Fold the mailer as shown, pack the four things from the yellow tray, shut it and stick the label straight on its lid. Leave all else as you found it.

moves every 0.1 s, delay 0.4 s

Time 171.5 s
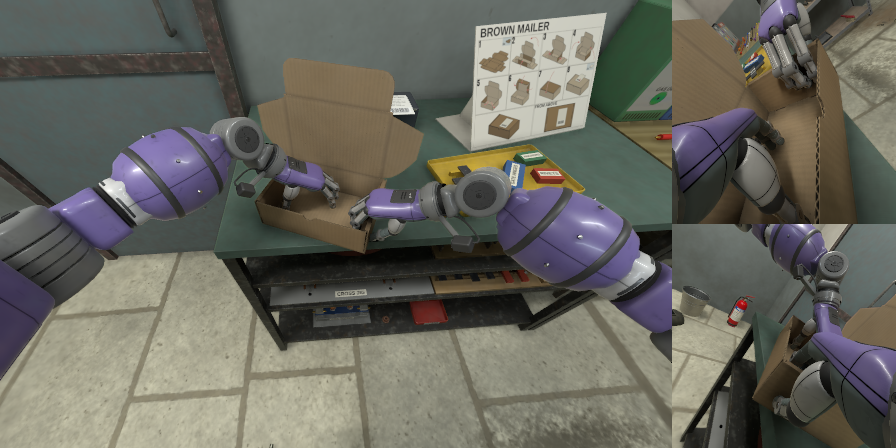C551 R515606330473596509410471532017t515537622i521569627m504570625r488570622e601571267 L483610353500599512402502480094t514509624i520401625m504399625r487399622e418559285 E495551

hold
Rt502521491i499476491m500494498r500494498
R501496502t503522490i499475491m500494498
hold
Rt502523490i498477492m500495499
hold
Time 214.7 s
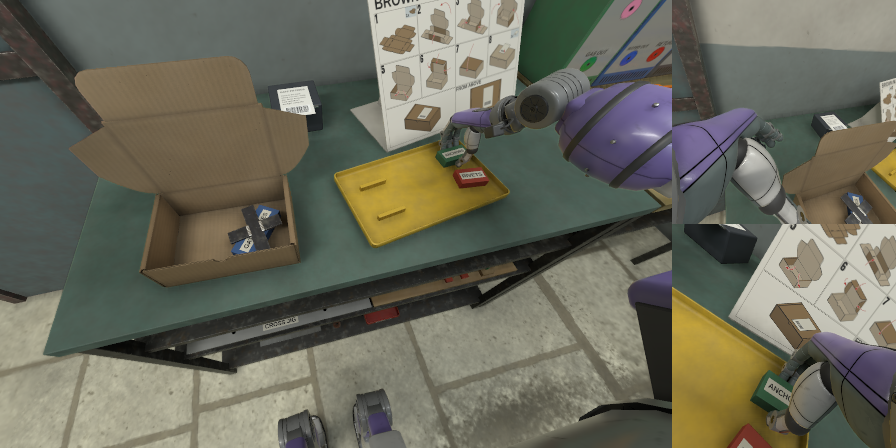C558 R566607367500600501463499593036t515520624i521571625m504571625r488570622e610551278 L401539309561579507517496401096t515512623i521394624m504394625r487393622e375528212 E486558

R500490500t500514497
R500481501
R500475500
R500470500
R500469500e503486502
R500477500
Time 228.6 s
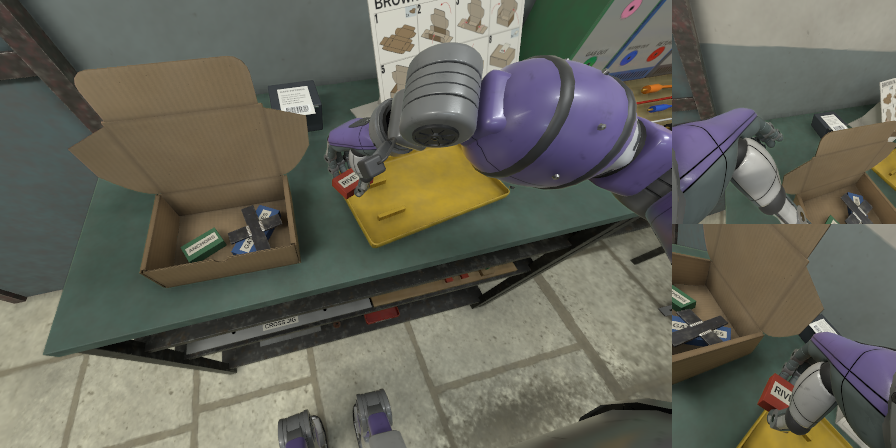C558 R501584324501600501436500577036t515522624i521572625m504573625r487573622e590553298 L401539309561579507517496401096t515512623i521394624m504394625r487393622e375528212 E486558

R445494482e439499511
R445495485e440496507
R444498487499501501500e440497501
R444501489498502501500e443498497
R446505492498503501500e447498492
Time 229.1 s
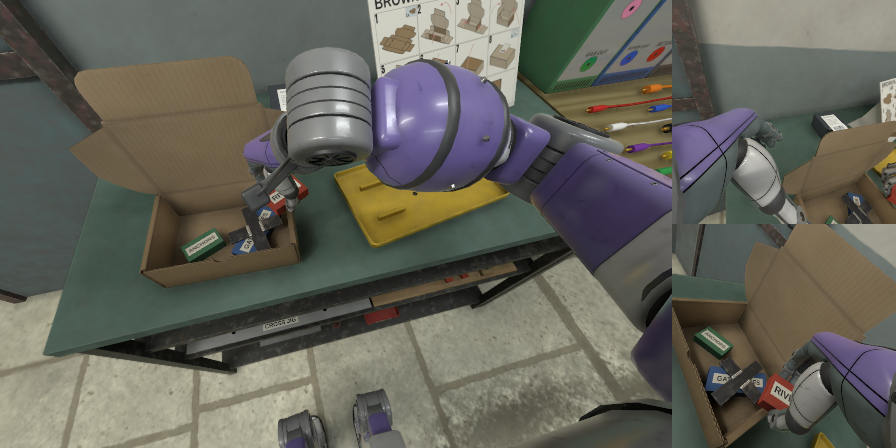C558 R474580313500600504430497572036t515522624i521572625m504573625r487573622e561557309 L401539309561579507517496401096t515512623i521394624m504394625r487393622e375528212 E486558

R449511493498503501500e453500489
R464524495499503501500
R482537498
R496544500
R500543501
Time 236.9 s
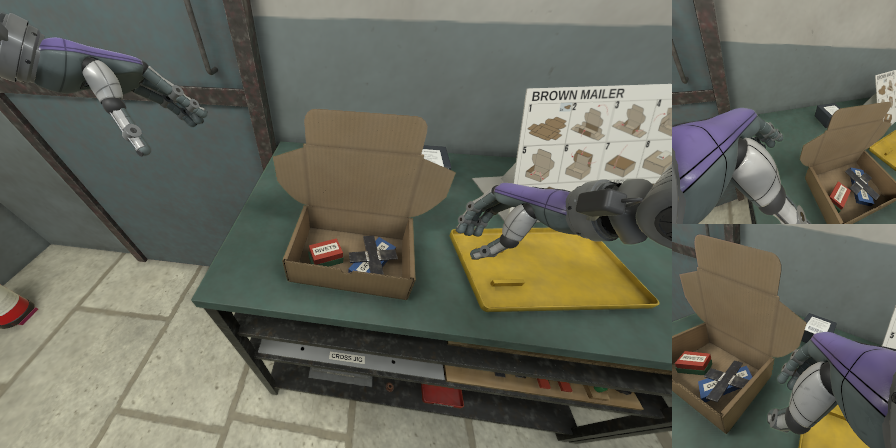C546 R552578317461592501497498600035t515522624i521571625m504571625r487572622e617555235 L440543339559579482476496403096t515512623i521394624m504394625r487393622e378532261 E510546

R505470525499508511500 L531523516501497500500t500488500i500512500m500512500r500511500
R504481517499505507500 L520515511t500488500i500512500m500512500r500511500
R502493507500502503500 Lt500489500i500512500m500512500r500512500
R500499500 L500500500t500496500
Lt500494499m500502500r500507500
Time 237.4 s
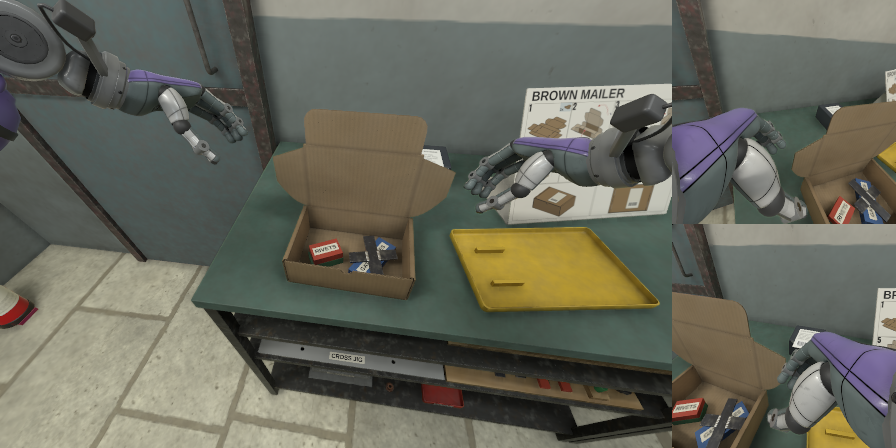C546 R554563330444583505510501599035t515522624i521571625m504571625r487572622e614555244 L456554348560579485480496402068t515493624i521410625m504410625r487408622e383539271 E510546

Lt500501500i500502500m500502500r500502500
Lt500499500i500503500r500504500
Lt501486497i500510498m500506499
Lt500499500i500502500m500502500
R499501507500500501500 L505501507500497499500t500495499i500504499m500502499
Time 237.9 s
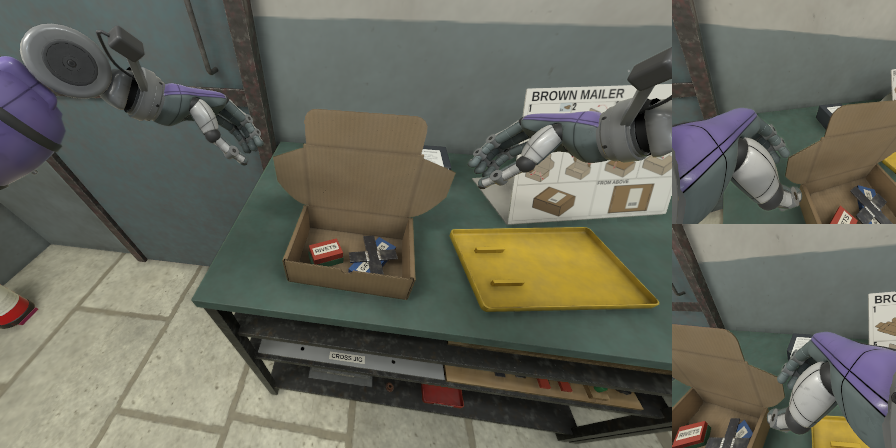C546 R555558334439579507515503599035t515522624i521571625m504571625r487572622e613555248 L461558351560579486481497402039t515479624i521425625m504425625r487424622e386542275 E510546

R497503521499501502500 L514504521498491498500t499506502i500496501m500500501
R494506531499501503500 L523510527498488497500t500499501i500503501m500504501r500506500
R491509531499501502500 L526517520498491498500t500498501
R488513523499501501500t500505500i500495500m500496500r500495500 L525522508499495499500t500495500i500505500m500506500r500506500
R485516512 L524526500t500495500i500505500m500506500r500505500e508510506
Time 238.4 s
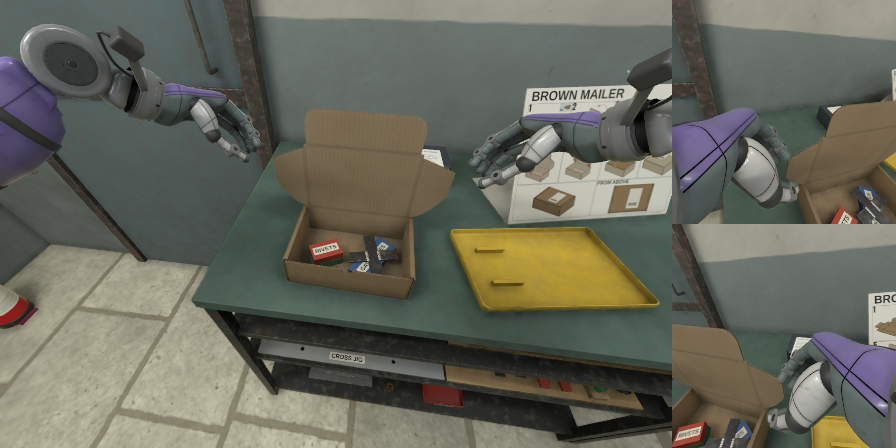C546 R555558335439579507515503599035t515522624i521571625m504571625r487572622e613555248 L461558352560579487483497402029t515474624i521431625m504429625r487428622e386542275 E510546

R483520505i500495500m500495500r500495500 L520523498t500499500i500501500m500502500r500503500
R482521502t500504500i500495500m500495500r500495500 L510512499t500503500i500497500m500497500r500498500
R484518501i500496500m500495500 Lt500507500i500494500m500494500r500493500
R491510500t500504500 Lt500507500i500494500m500494500r500492500
Rt500505499i500496499
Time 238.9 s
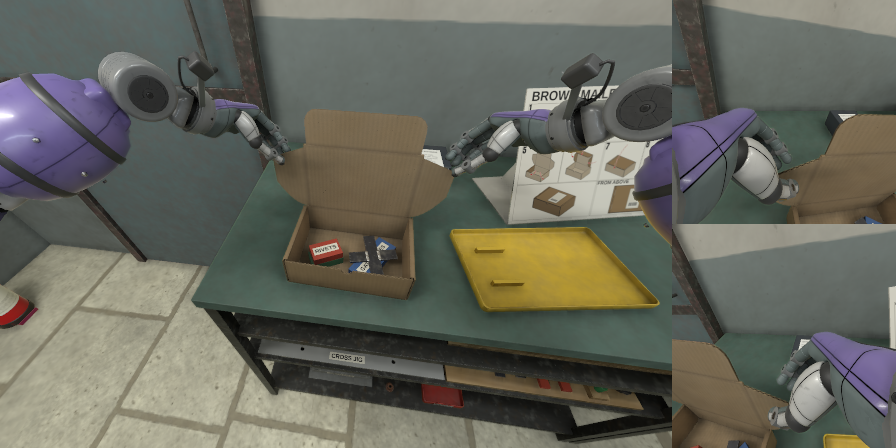C546 R550563347436577506516505599028t515526624i521568625m504568625r487568622e605558258 L474567359564577492495494400020t515471625i521436626m504435626r487435622e393547283 E510546

Rt500501500i500499500
R501500500500500501500t500503500i500496500m500495500r500495500 Lt500493500i500507500m500506500r500506500
Ri500496500 Lt500493500i500507500
Rt500504500i500495500m500495500r500495500 Lt500494500i500507500m500506500r500506500
Rt500504500i500495500m500495500r500494500 Lt500495500i500507500m500506500r500506499
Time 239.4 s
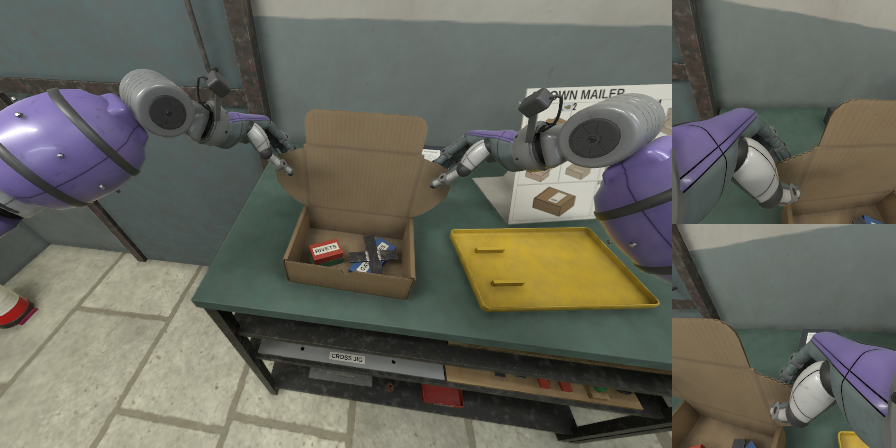C546 R544570348436577506516505599016t515531624i521562625m504562625r487563622e603562259 L476570359564577493495495400033t515477625i521430626m504429626r487429622e394549283 E510546

Ri500495500m500495500r500495500 Lt500496500i500507500m500506500r500506500
Rt500504500i500495500m500495500r500494500 Lt500495500i500507500m500506500r500506500
Rt500504500i500496500m500496500 Lt500495499i500507499m500506499r500505500
Rt500504499i500497499m500498499r500495500 Lt500495499i500507499m500506499r500506500
Rt502517493i499491495m501496497r501496498 Lt500495500m500506500r500506500
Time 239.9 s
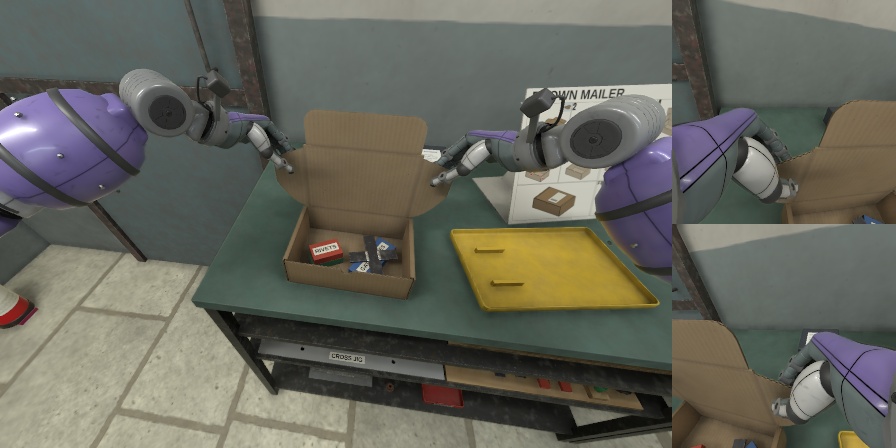C546 R544570348436576506516505599006t515535624i521556625m504556625r487557622e603562258 L476570359564577493495495400018t515470625i521438626m504437626r487436622e394549283 E510546

Rt503528486i498485492m501493495r501495497 Lm500505500r500506500
Rt504532483i498483491m501492495r501494497 Lt500496498i500503498m500500499r500506500
Rt504531485r501495498 Lt502484493i499511495m501503497
Rt504530485 Lt503472486i499517492m501506495r501505498
Ri498483492 Lt504470485i499518491m501507496r502507497
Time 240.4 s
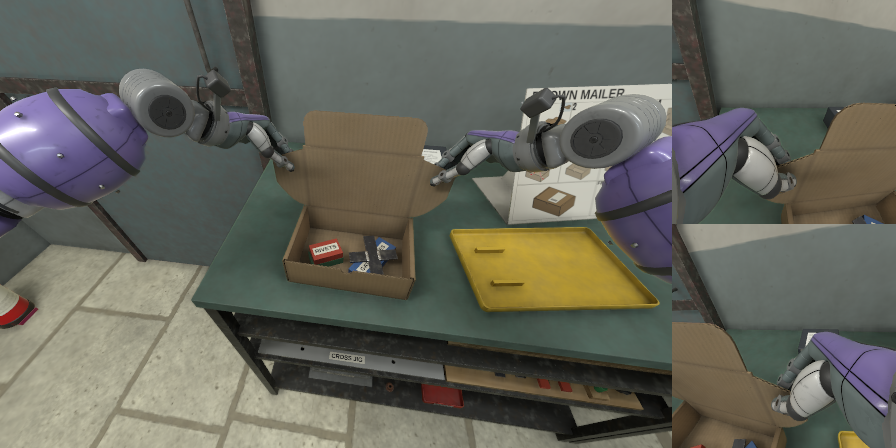C546 R544570348436576506516505599000t515538624i521551625m504552625r487551623e603562258 L476570359564577493495495400001t515463624i521448626m504446625r487446622e394549283 E510546

R499499499500503500500 Lt504470485i500519491m500507497
R499499498500509500500
R498499496500515499500 L499500499500497500500
R498500495499518499500 L500500498500491500500r501505497
R497500494499520500500e499502499 L501500496500485500500
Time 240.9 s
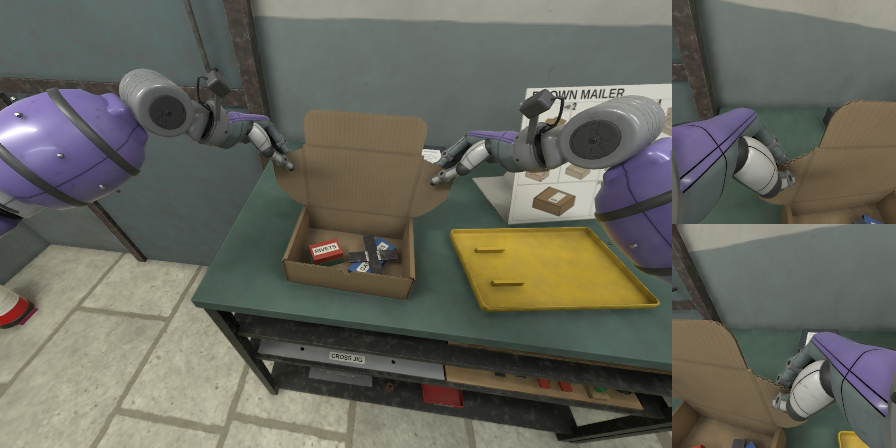C546 R544570348436576506516505599000t516539624i522551625m505552624r488551622e603562258 L476570359564577493495495400000t515461623i518449625m504448624r487449622e394549283 E510546

R497500494500520500500 L501500494500481500500
R496500494500520500500 L501500493500480500500
R495500493500520500500 L502500492499480500500
R495500492499520500500m500492497r501493497 L503500492499481500500
R494500492499520500500 L503500491500480500500
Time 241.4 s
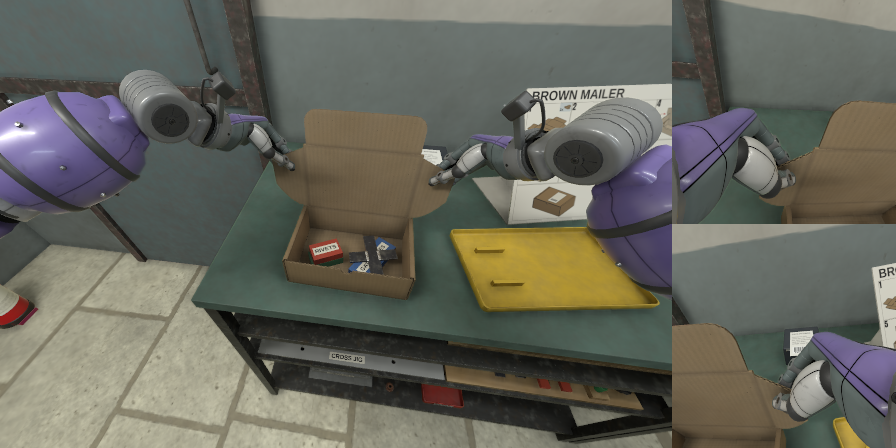C546 R544570347440577522540505592000t515539624i520551625m505552624r487551622e603564257 L476570359564577500506495400000t516462623i520450625m504449624r487450622e393549282 E510546

R493500492499520500500 L504500490500480500500
R492500493500519500500 L505500490499480500500e515506513
R491500493500519500500e479503519 L507500490499481500500e519506516
R490499494499518500500e478502520 L508500491500482500500e522507517
R489499495499515500500e478501518 L509500492500486500500
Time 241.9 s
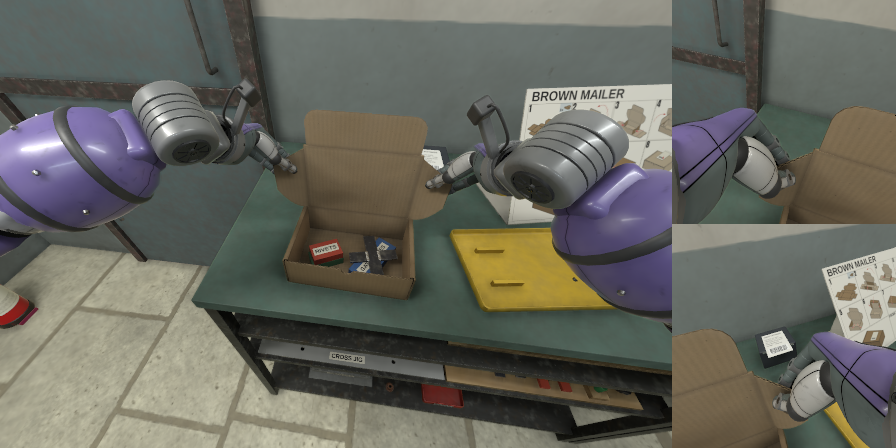C546 R542570344451577542569505572000t515539624i520551625m504552625r487552622e598567260 L477570356560577522540495408000t515461623i520450625m504449624r487449622e395551283 E510546

R489499496499509500500 L509500492499491500500
R490499497500504500500 L509500493
R491500497i499480490 L508501493499500500500t503472486i499521490r501504498
R491500497t501517493i500488495m500496498r500498499 L508501494t501484493i500513495m501503498r500501499
R490500497t500501500i500498500m500499500r500501500 L510500493t500499500i500502499m500501500r500499501
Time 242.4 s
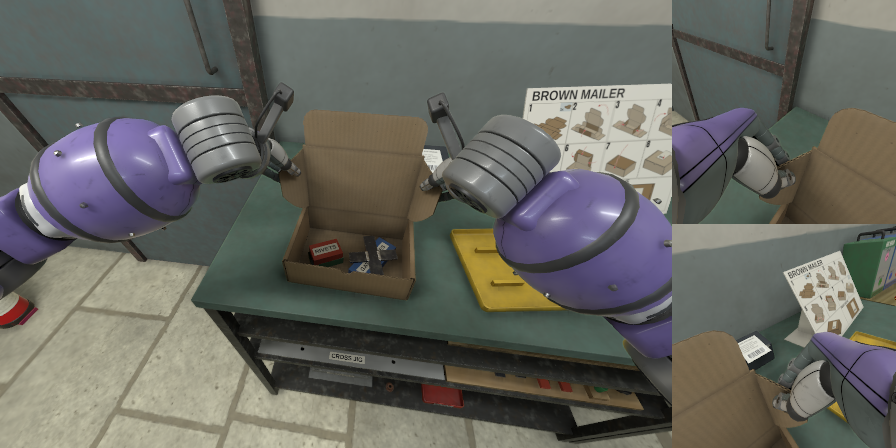C546 R539570341467577555588505547000t515540623i520552625m504552625r487550622e588569269 L478570352550577541567496426000t516461623i520449625m503449624r488450622e404554290 E510546

R488500497t499499500i499499500m500501500r500503501 L511500493t499501500i499501499m500499500r500497501
R487500498t499498500i499499499m500502500r500504501 L512500493t499502500i499501499m500498500r500496501
R487500498t498498499i500499498m500502499r500504501 L512501494t499502500i500502499m500498500
R487501499t499497499i500498498m500502499r500504500 L512501495t499503500m500498500r500497500
R487501500t498492500i501501498m500509500r500507499 L512502495t498509500i501497498m500491500r500493499
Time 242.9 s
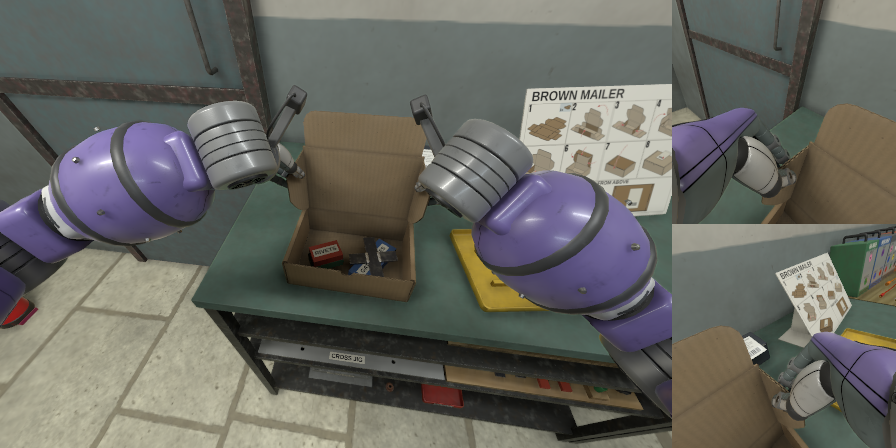C546 R537570340470577557591504542000t517540624i521556626m504552625r488547621e585570271 L480570350548577543571496429000t517461623i520445627m504448624r488452621e407555292 E510546

R488501500t497484500i501505497m500517499r500512500 L513502495t497516500i501493497m500487500r500482500
R488501500t497480500i502507497m501515500r500515500 L513502496t497520500i502490496m500487500
R490501500t499488500i502504497 L510501498t499511500i502495496m500490500r500490500
R493501500t500498501i502499498m500503501r500509500 L507500498t500501500r500494500
Rt501503501i502494499 L505500498i502505499m500497501
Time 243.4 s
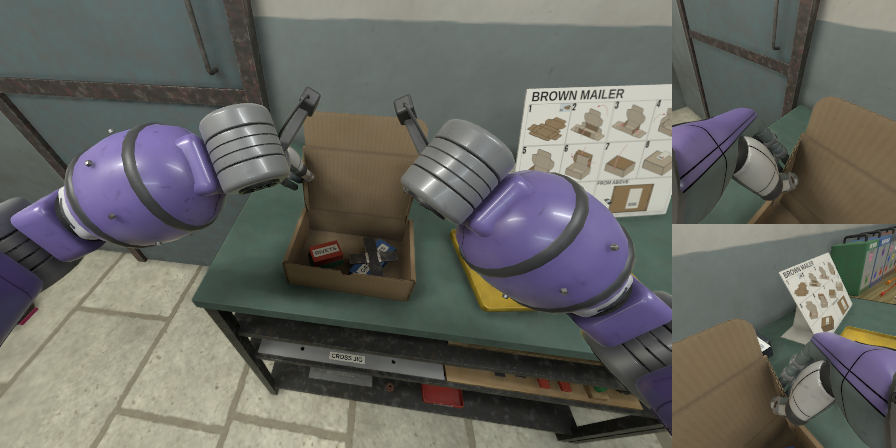C546 R532570339470577557591504542010t517536623i519566627m504556625r488553621e581570273 L484569348548577543571496429009t518464624i519436628m504445625r488447622e410557294 E510546

R501500499499496500500i502491499 L500500499500504500500i502508500
R509500496499490500500i501489499e521497489 L490500500500509500500i502511500
R518500497500485500500t500501500i500488500 L482500504500515500500i501512501
R526500503500481500500i500489500 L477500511500519500500i500511500
R529493503500483499500i500492500 L474492513500517501500i500508500e462481475
